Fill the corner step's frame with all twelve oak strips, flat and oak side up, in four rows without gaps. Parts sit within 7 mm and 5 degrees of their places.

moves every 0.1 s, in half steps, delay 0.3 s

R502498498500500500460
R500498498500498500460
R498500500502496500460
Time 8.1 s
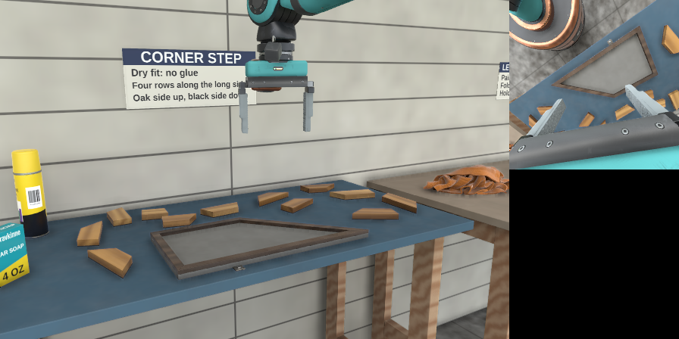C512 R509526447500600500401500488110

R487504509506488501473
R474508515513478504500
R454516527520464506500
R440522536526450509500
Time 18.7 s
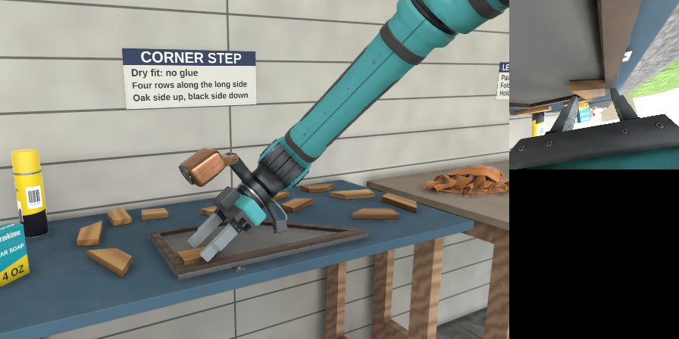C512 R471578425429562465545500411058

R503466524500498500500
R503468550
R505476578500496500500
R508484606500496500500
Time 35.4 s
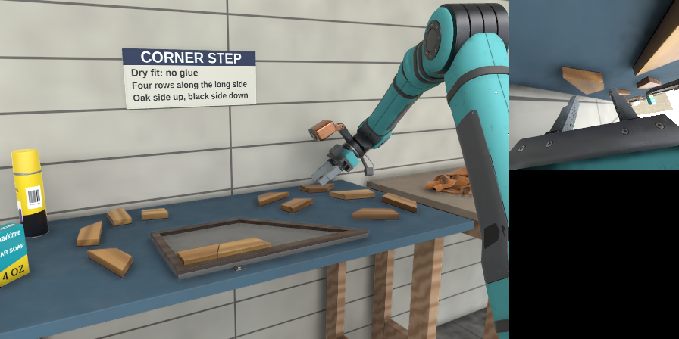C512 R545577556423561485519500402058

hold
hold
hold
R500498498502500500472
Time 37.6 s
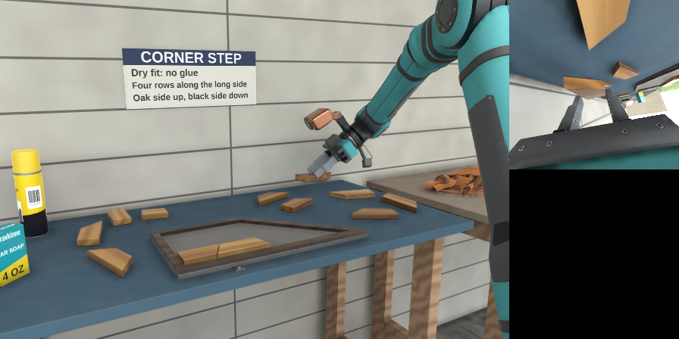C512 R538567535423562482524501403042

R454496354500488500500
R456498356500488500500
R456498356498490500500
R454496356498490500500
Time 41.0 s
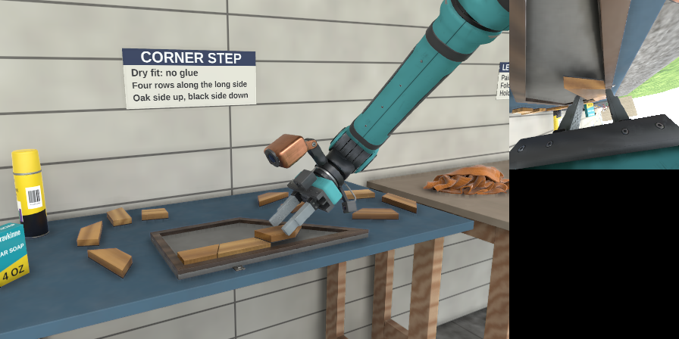C512 R510574444430562465545500410042

R501506496
R502506498
R502504498
R500502498
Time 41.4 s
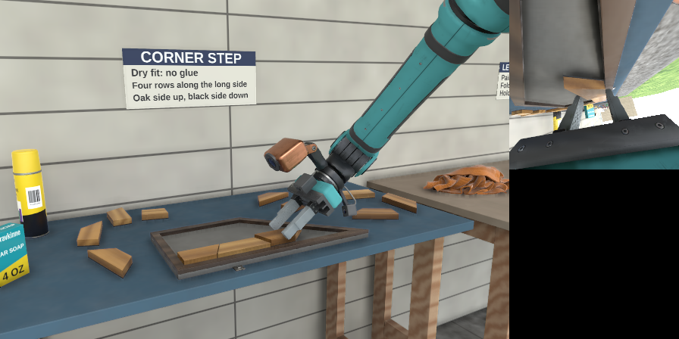C512 R510576444430562465545500411042

hold
hold
R502500498500500500516
hold
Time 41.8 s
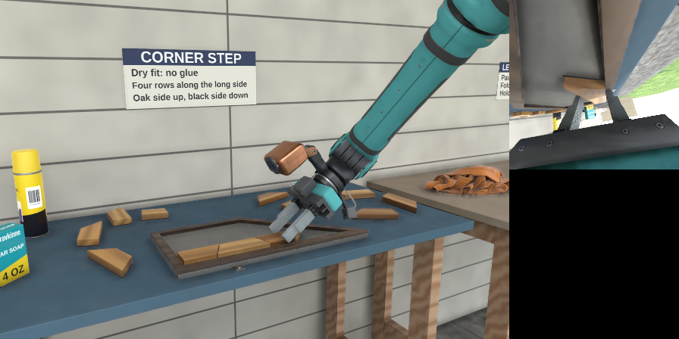C512 R510578444430562465545500411042

hold
hold
R500496500
R500492500
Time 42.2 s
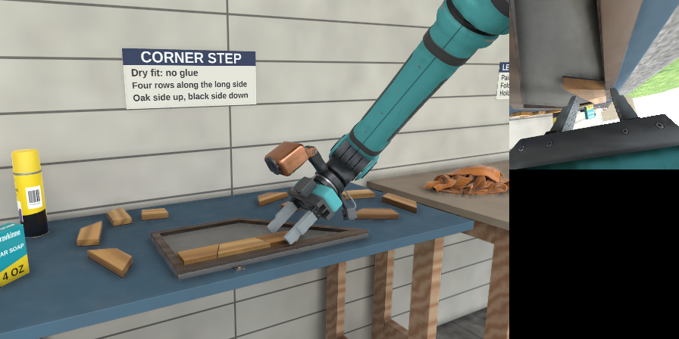C512 R510578444430562465545500411058

R500484500
R502476500
R502468502500502500500
R500464510500514500500
R498466521500530500500
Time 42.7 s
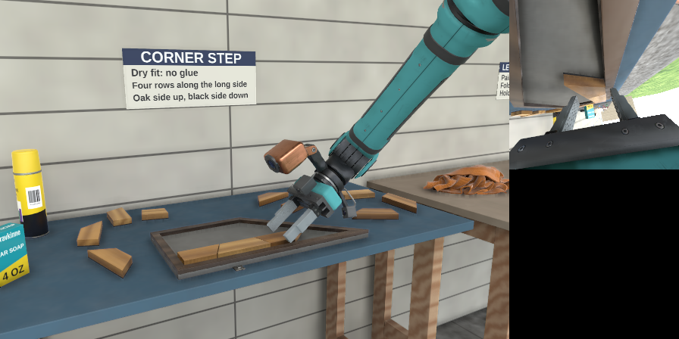C512 R510576444430562465545500411058

R499474537502554500500
R498482553502572498500
R499490567501586494500
R500496575500590492500
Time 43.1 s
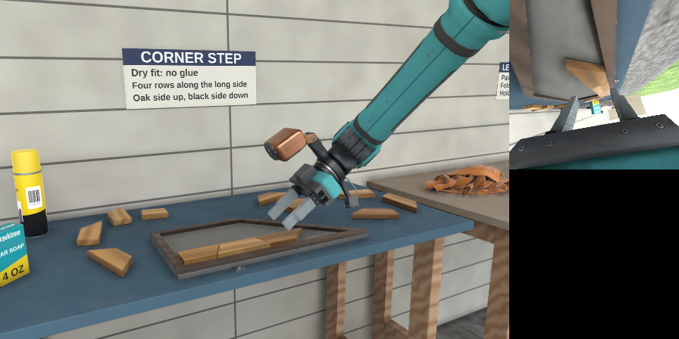C512 R509571447426562473534500406058

R500498577499590486500
R500498577497584482500
R500498573495572483500
R499498571495558487500
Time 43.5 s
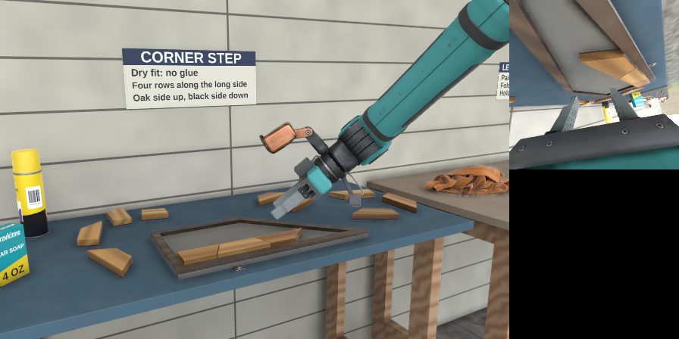C512 R509569459426565513482499402058

R499498567496550489500
R499498567496544491500
R499496567497542493500
R501498569495542495500
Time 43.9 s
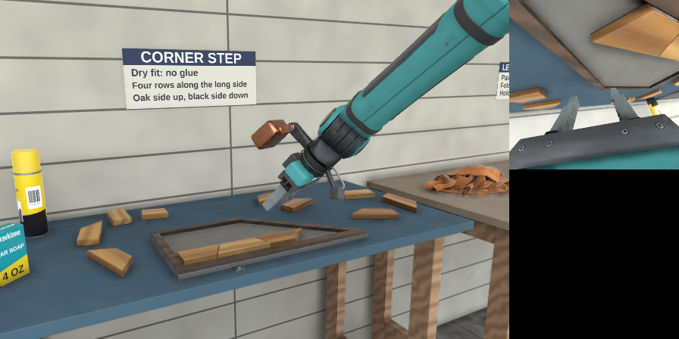C512 R509570473445573539442499419058

R501496571497542496500
R502496573500542498500
R502496573502542500500
R502498573507542503500
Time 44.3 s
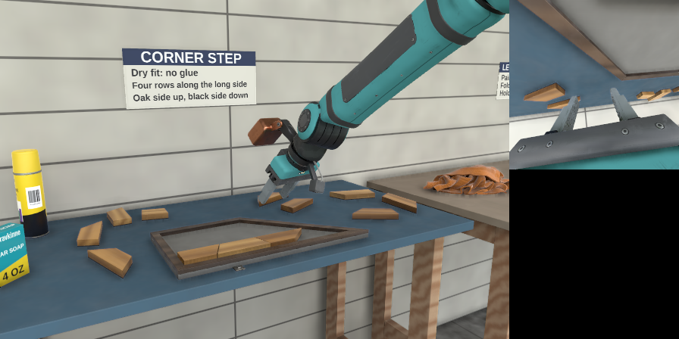C512 R508570484458577548424500435058

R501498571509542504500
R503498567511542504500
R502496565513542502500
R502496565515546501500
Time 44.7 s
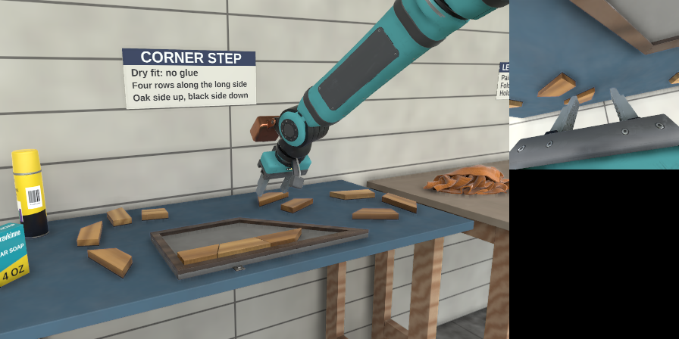C512 R508570499474576559408500460058

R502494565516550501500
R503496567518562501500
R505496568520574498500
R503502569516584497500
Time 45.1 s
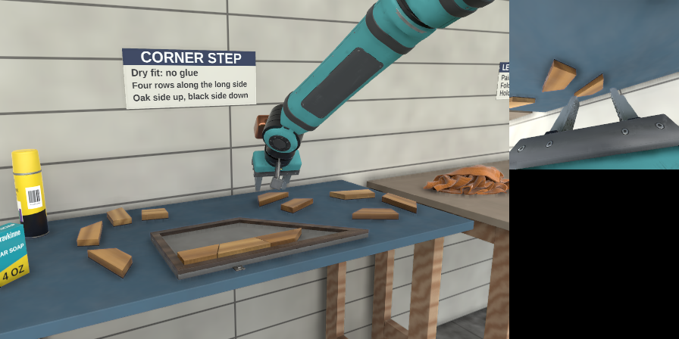C512 R508570510489572568401500483058

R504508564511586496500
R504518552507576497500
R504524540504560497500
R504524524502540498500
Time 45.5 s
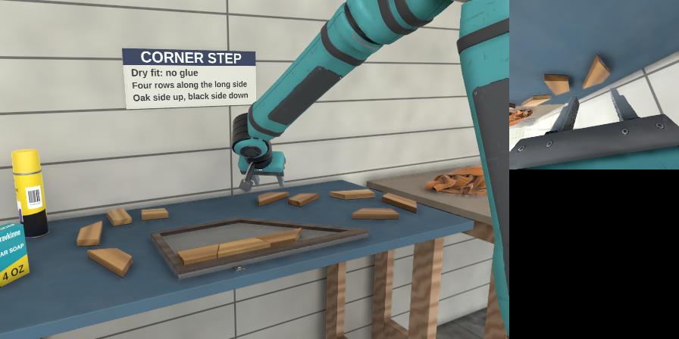C512 R509570525526564572406500534058

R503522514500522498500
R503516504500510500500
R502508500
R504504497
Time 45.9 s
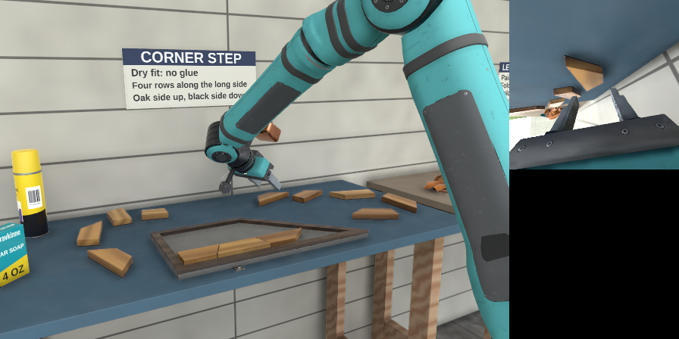C512 R509574532549562561422500563058

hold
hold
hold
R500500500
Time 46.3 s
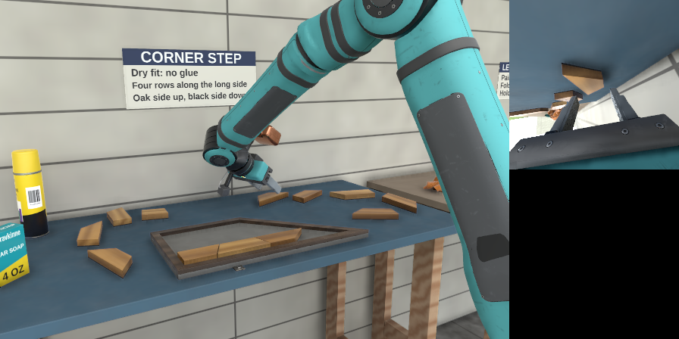C512 R509577532552562559425500566058

R500504500
R502508500
R502510498
R502510498
R502508498
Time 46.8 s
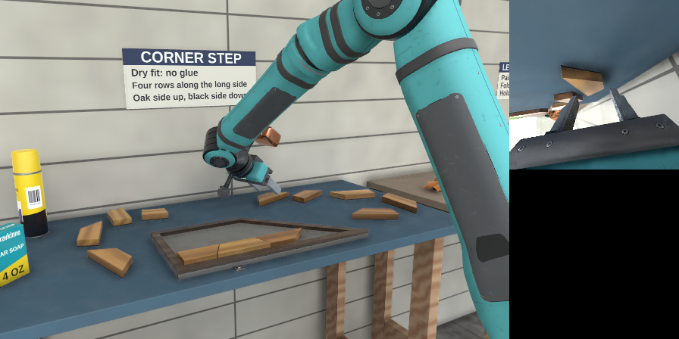C512 R509577532552562559425500566058

hold
hold
hold
R502498500500500500472
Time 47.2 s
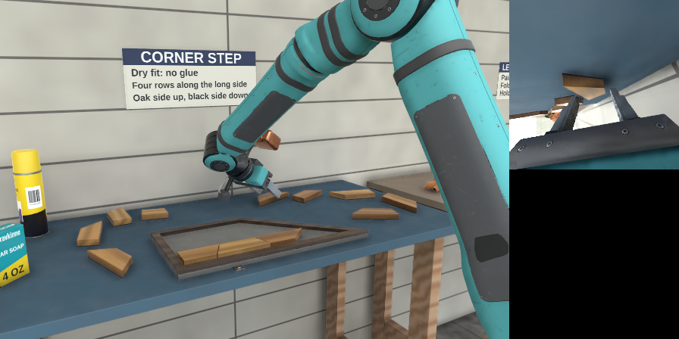C512 R509580532552562559425500566058

hold
hold
hold
R502494498
R502488498
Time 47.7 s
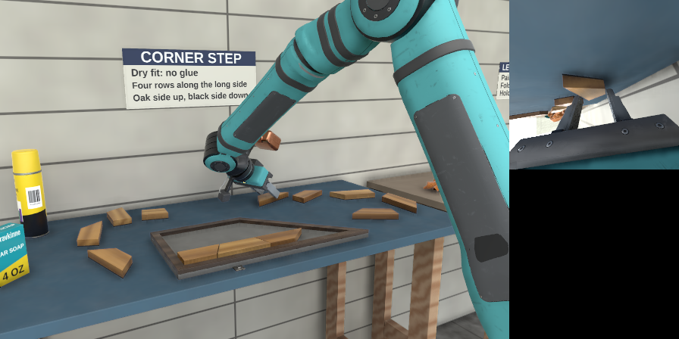C512 R509580532552562559425500566042

R502478498
R502466498
R503456495
R505450485502502500500
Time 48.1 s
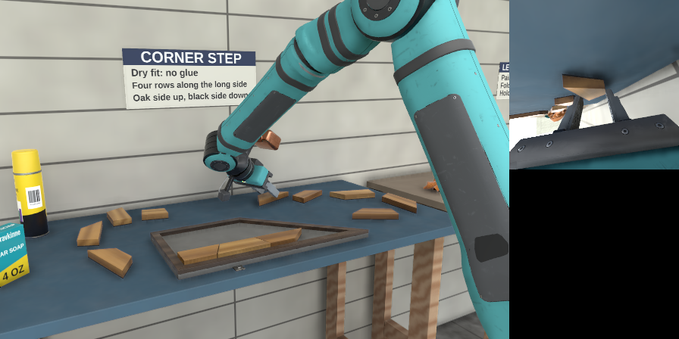C512 R509580532552562559425500566042

R512450467502506500500
R520460435500510500500
R529474405500514500500
R538486377500516500500
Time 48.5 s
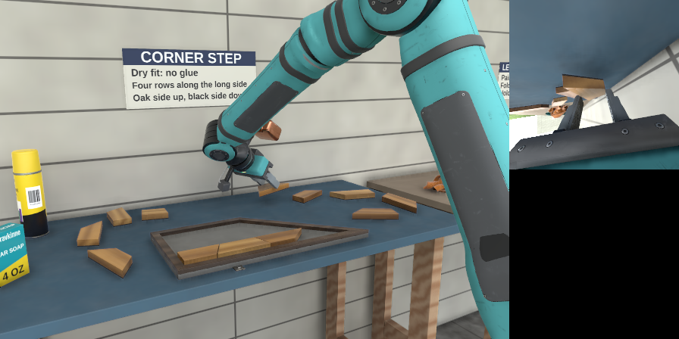C512 R509572531553562559426500567042

R544494359500520498500
R547498349498522500500
R546498347498522500500
R548498346498522500500
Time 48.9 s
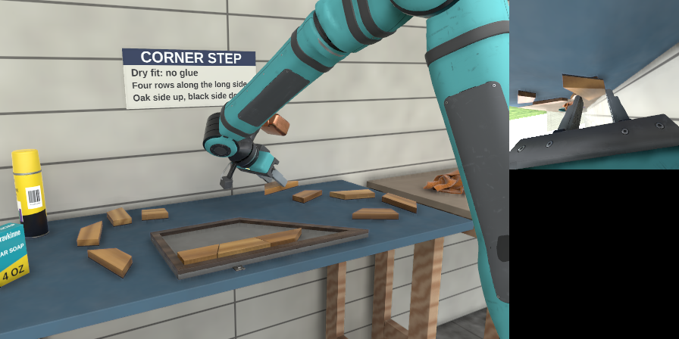C512 R515568513557561554431499573042

R548498346498524500500
R547502351498524500500
R542506360498522500500
R538512381498518500500
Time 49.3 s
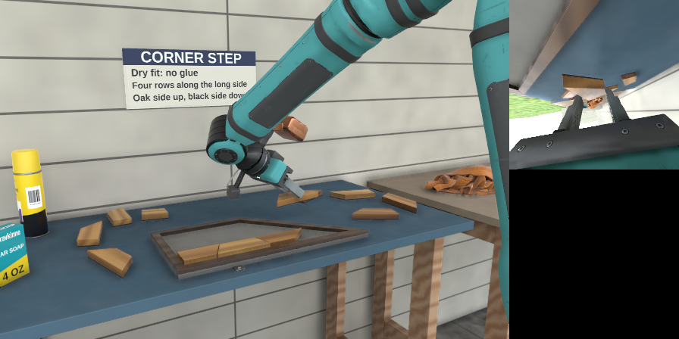C512 R522568488563561547440499580042

R529514407498514500500
R519516439
R510514468498506500500
R506512487
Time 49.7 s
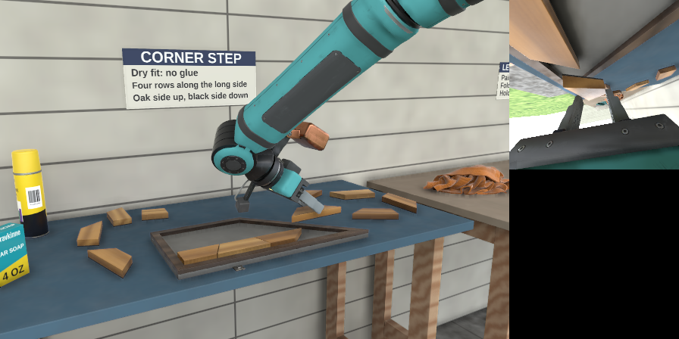C512 R531569461569562538452499588042

hold
R502502498
hold
hold
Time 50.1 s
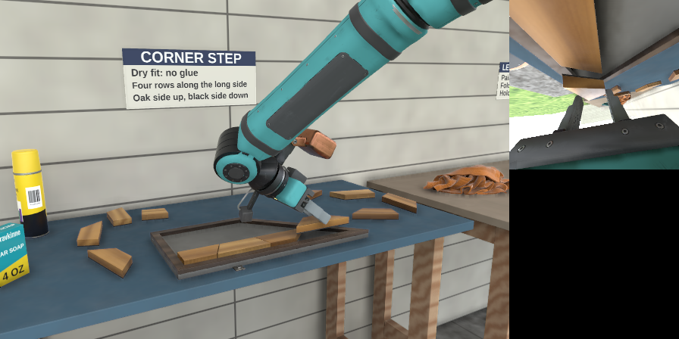C512 R532572455570562535455500589042

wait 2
R502500498
R502504498
R502506498502500498500
R502506498
R502504498
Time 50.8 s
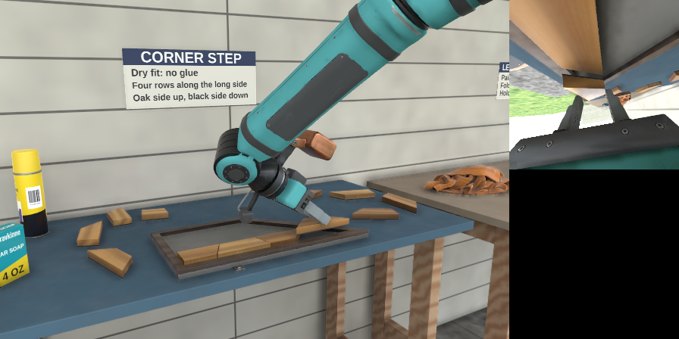C512 R532573455570562535455500590042

R502504500
R500502500
R500502500
R498500500
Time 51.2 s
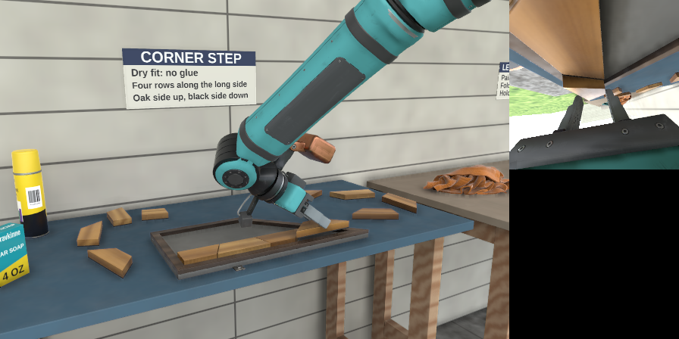C512 R532574454571561535455500590042

hold
R500500500
R502504498
R502506498
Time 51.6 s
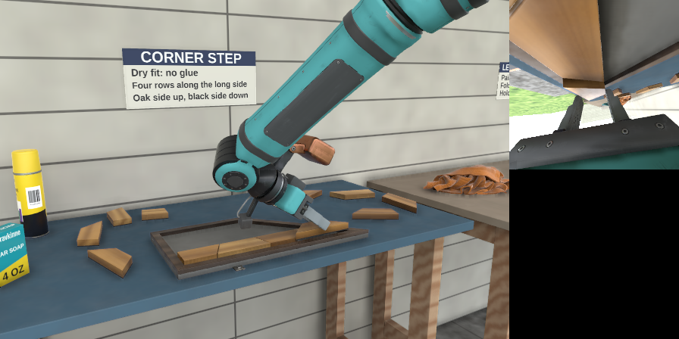C512 R532575455571561535455500590042

R502508498
R502506500
R502506500
hold
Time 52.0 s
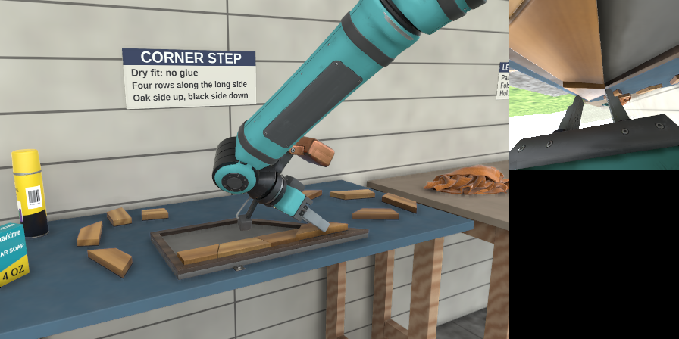C512 R532576455571561535455500590042

hold
hold
R502498498500500500516
hold
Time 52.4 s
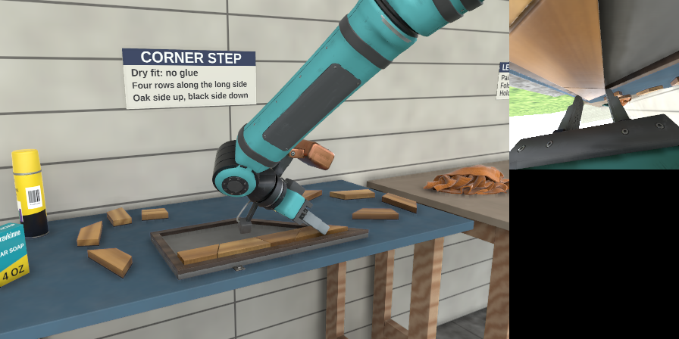C512 R532578455571561535455500590042

hold
hold
R502494500
R502490500
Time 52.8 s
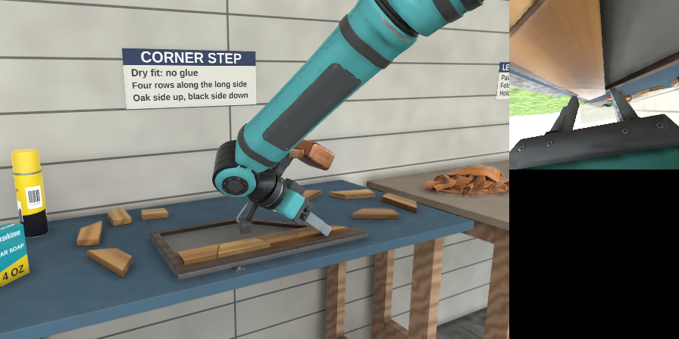C512 R532578455571561535455500590058

R502480500
R502472502
R508466511
R515464526500502500500
R527468548500504502500
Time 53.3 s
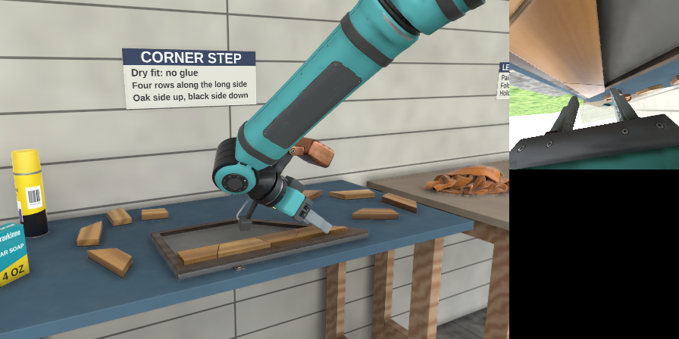C512 R532576455571561535455500590058

R539476574500508502500
R552484600500510500500
R559492619500512500500
R565496628502512500500
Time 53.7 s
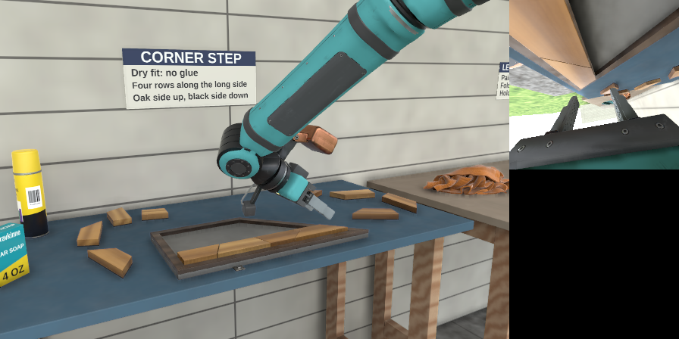C512 R535570461571562534457500590058

R568498634502512500500
R568498634502512500500
R569498636502510500500
R568498634502510500500
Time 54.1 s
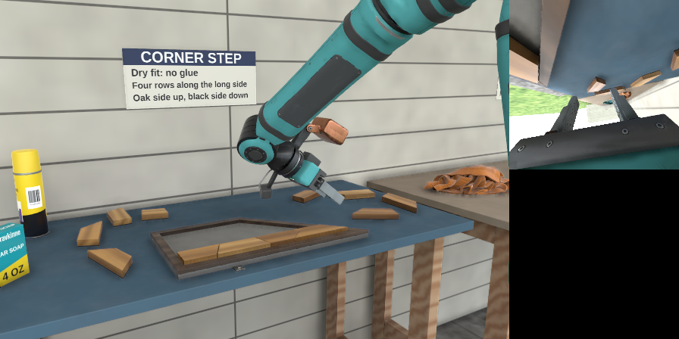C512 R546569483573562528464500593058

R568500634502512500500
R565504630500512500500
R562510625502512498500
R555516610502508498500
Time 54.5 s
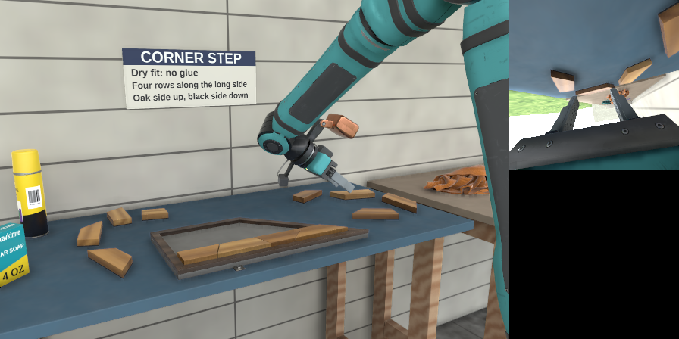C512 R558569508575563522471500596058

R545522587502506500500
R532524559502504500500
R519524533
R509520515
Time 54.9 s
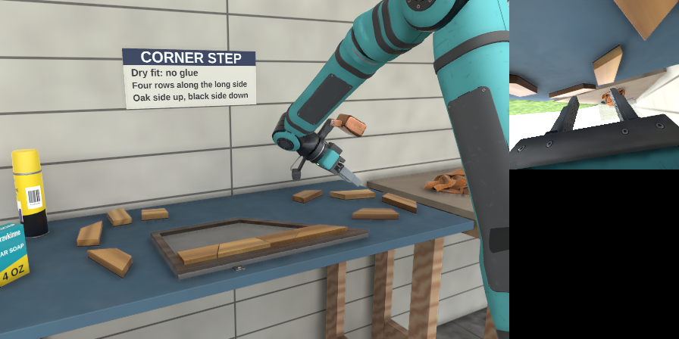C512 R569571531577562516478501598058

R503512504500500500500
R500506500
hold
hold
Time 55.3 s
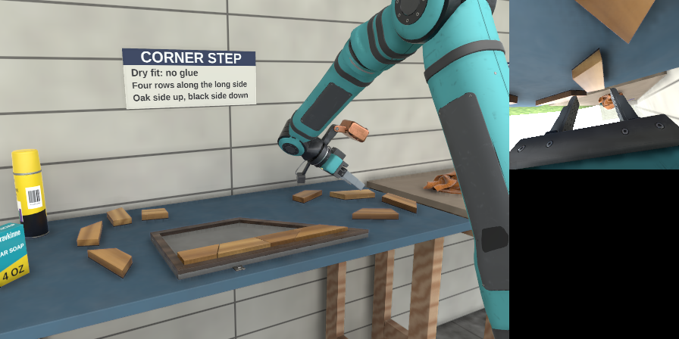C512 R572575537577562516480500598058

hold
R500500498
R500504498
R500510500
R502512500
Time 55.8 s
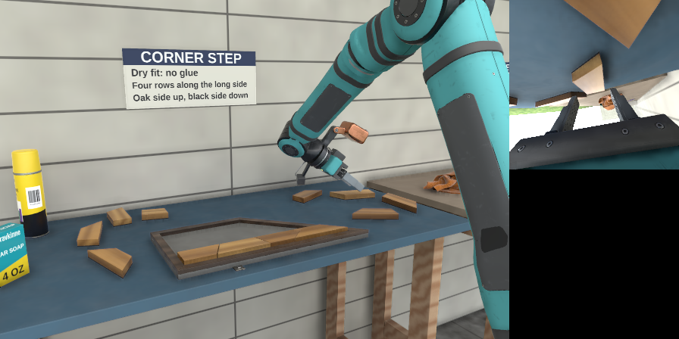C512 R572576537577562515480500598058

R502512500
R502508498
hold
hold
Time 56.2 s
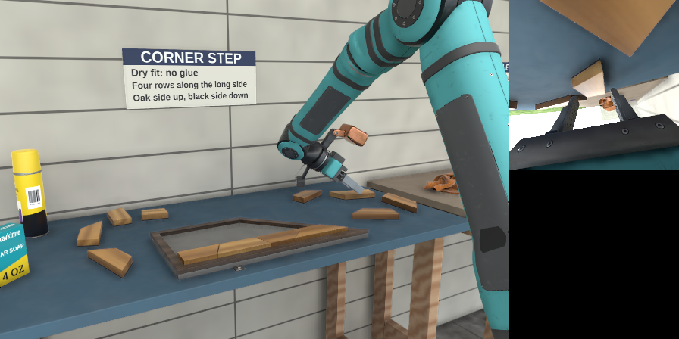C512 R572578537577562515480500598058

hold
R502498500502500500472
hold
hold
hold
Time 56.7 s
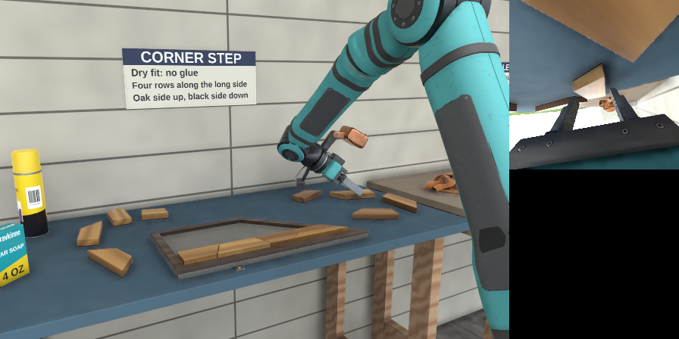C512 R572580537577562515480500598058

R502496498
R502490498
R502480498
R500464498
R500454498
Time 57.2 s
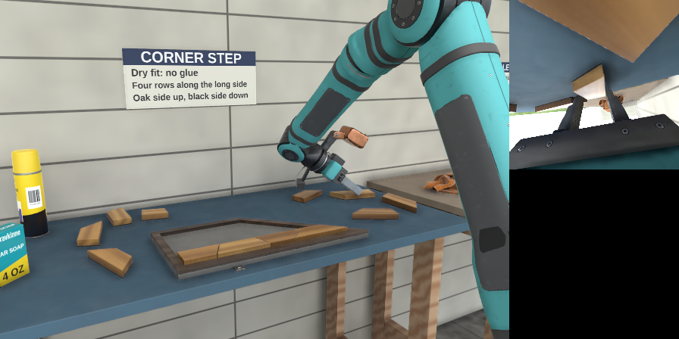C512 R572580537577562516480500598042

R492448491500492502500
R485450485500482500500
R470458469500460500500
R455470458502438502500
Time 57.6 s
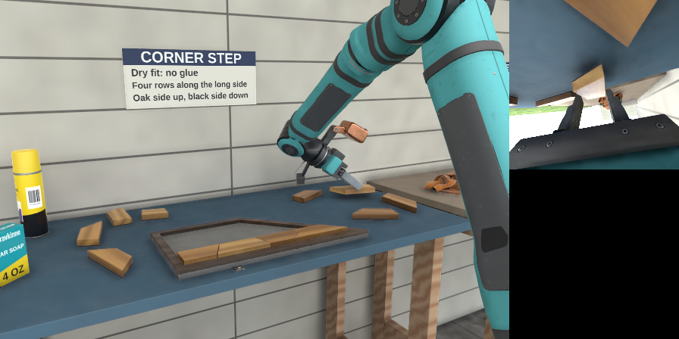C512 R572575537577562516480500598042

R442484442501418504500
R430492432501408504500
R423498427497402507500
R418500424496402509500
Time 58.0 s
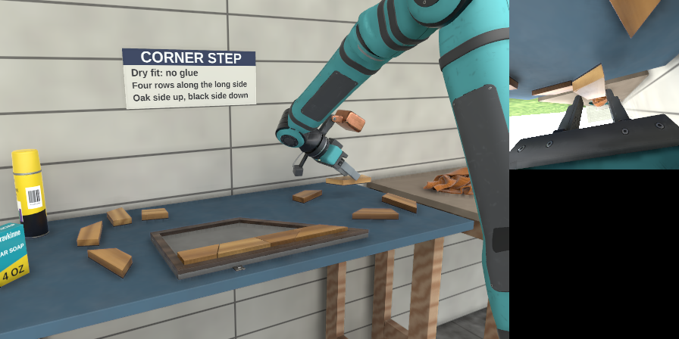C512 R567568533572562532459500591042

R418498422490402510500
R418498420487406509500
R423498425487418507500
R428498430489432506500
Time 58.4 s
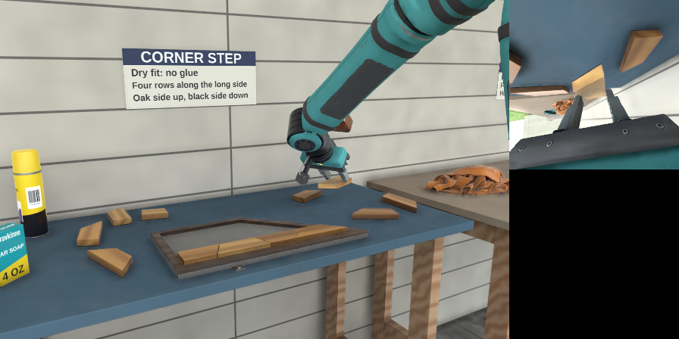C512 R553567520539564566415499552042

R428498432491444504500
R428498430491450504500
R425498429493452503500
R425498425493452503500
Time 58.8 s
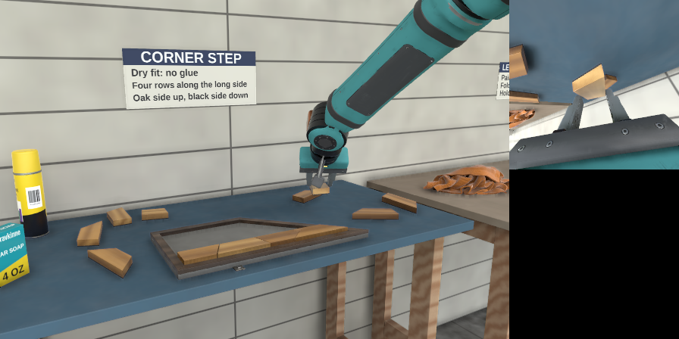C512 R538567506500571571400498502042

R420498422494450503500
R417498418496450503500
R417498418498450502500
R417498418501450504500
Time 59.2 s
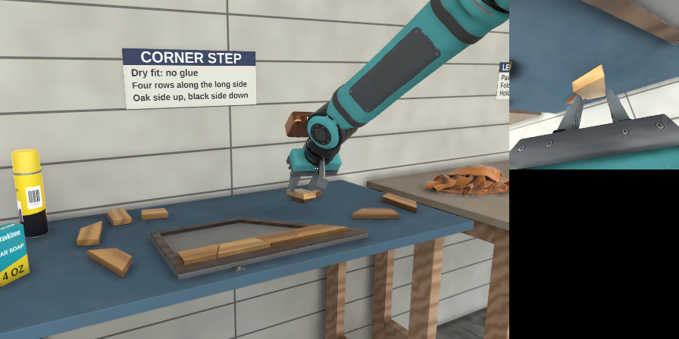C512 R525567493478574564404496471042

R420498420501448506500
R424496423503448507500
R429496426504450509500
R429496426502446512500
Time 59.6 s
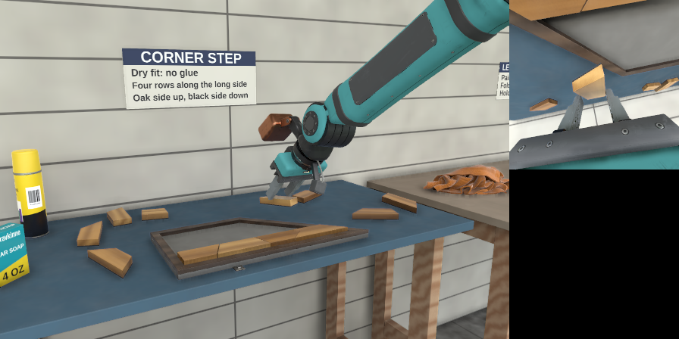C512 R510567479459574553418495443042

R427496424502436512500
R422496421503424514500
R421496417501414516500
R422498419499406515500
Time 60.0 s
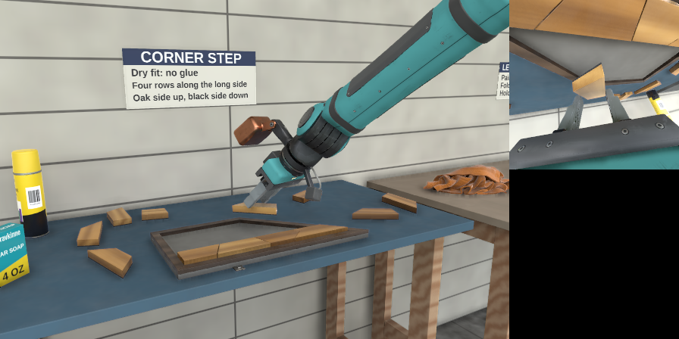C512 R496567465441571538441494419042

R426502420496404513500
R436508429496410509500
R450514440495424505500
R466514460496444503500
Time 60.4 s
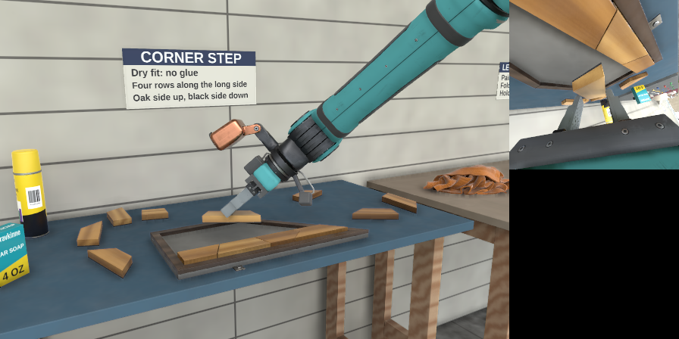C512 R482567450424565504489493401042

R481514477496466501500
R491512487498484500500
hold
R500502498
